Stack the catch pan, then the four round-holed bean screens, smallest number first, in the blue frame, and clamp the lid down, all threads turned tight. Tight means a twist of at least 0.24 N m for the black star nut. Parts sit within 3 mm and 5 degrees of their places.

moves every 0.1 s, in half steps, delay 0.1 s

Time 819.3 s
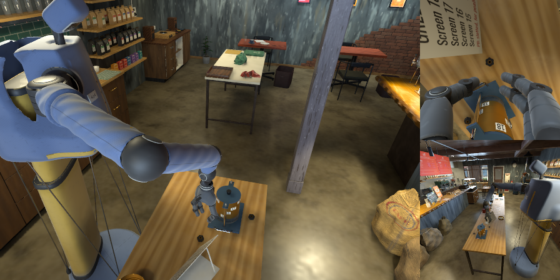C532 R502746471499600501427499569042t500467676i515532678m485532678e459602391

R479586481
R484580488e489572496
R493562495e489562496
R496538501e494540499
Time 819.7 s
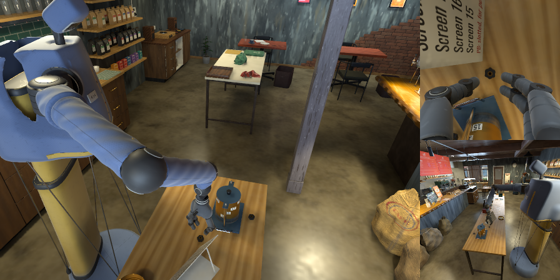C532 R498763467499600500421499561042t500467676i515532678m485532678e458613391

R498518502e498516500
R496504503
hold
hold
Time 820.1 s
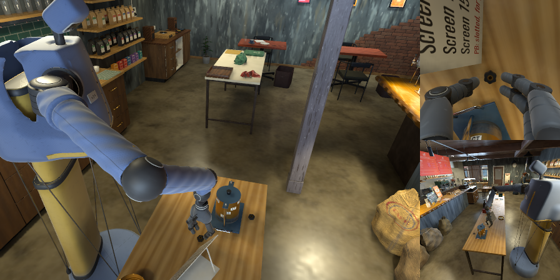C532 R498769467499600500421499561042t500467676i515532678m485532678e457618391

hold
R501512504
R503526506500502498500
R501536506
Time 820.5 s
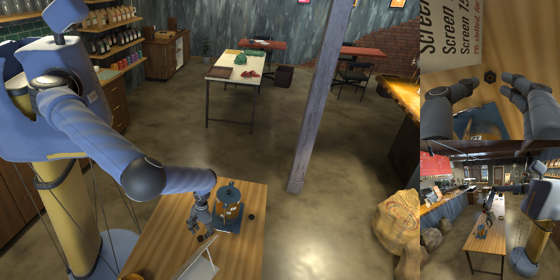C532 R498772467499600500421499562042t500467676i515532678m485532678e458620392

R501536504
R498530502
R498516500
R498506502
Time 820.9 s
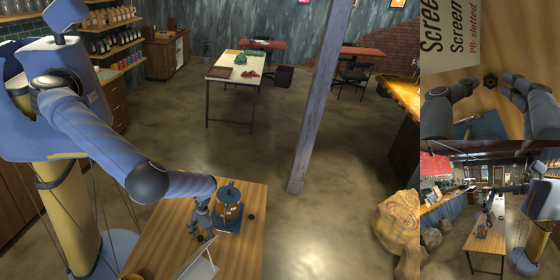C532 R499779467500600500422500562042t500467676i515532678m485532678e459624394

hold
hold
hold
Rt500508500i500491499m500493500
Rt500511500i500488499m500489500
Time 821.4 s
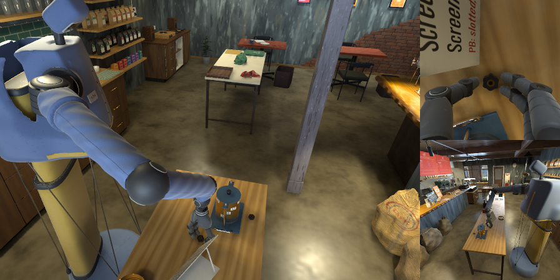C532 R499780467500600500422500562042t500467676i515532678m485531678e459624394

Rt500511500m500489500
Rt500504499i500496499m500497499
Rt500511496i500491497m500494498
Rt500518492i500485494m500489495
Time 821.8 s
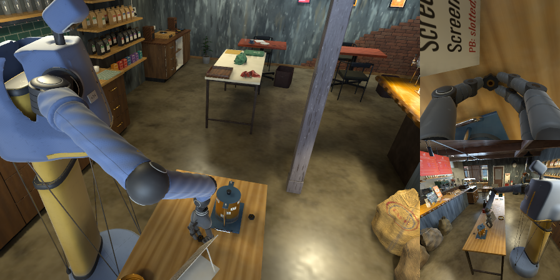C532 R499780467500600500422500562024t500476676i515523678m485522677e459624394

R498486500i500484495m500488496
R498468500t500516494i500483495
R498446502500488500500t500511496i500486496m500493499e498466490
R498426502500466500500m500494499e500448490
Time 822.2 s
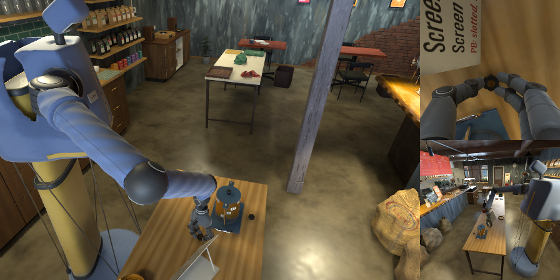C532 R498776467500600500421500561019t500479675i515523678m485519676e458623393

R503412504500438500500t500513495m500493498
R508406509498412500500t500512496
R517404515498400500500t500514495i500485495m500492497e511426504
R528410522500396500500t500516494i500483494m500491497e517426515
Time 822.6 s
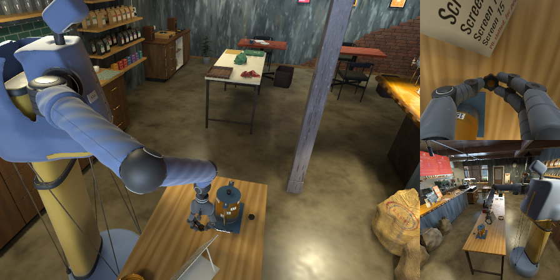C532 R500757468501600500401501515020t500478675i515523678m485519677e458610391

R537418526500396502500t500515494i500484494
R546426533498398502500m500492497
R553430538500398500500t500514495e532444545
R556436541500398500500e533442549
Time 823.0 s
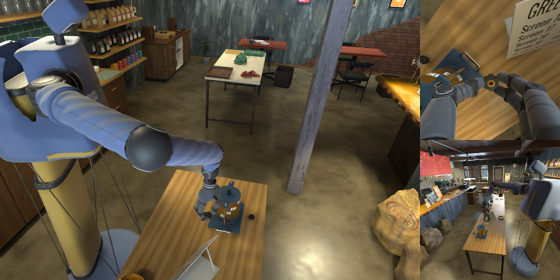C532 R510739475501600501425501434019t500478675i515522678m485519677e464592398

R557438539500398500500e531444550
R553440538500398500500e526448546
R548444534500398498500e525446551
R539454530500408498500e515476530
